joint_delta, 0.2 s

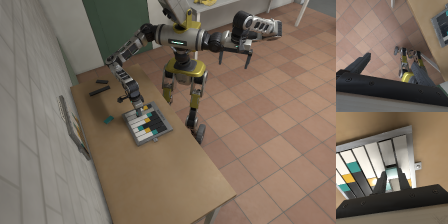R joints 68 30 -73 89 71 -95 96, 478 -130 44, 0 0 -100, -66 -75 0, 29. L joints 170 67 -132 107 -54 115 -143, 301 349 377, 0 0 -100, 0 -100 0, 110. Torso joints 414. Base. Camera 1160 377 975, -60 -27 -75, -36 93 -5

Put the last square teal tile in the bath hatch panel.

R497501499499498503498490 B500500500
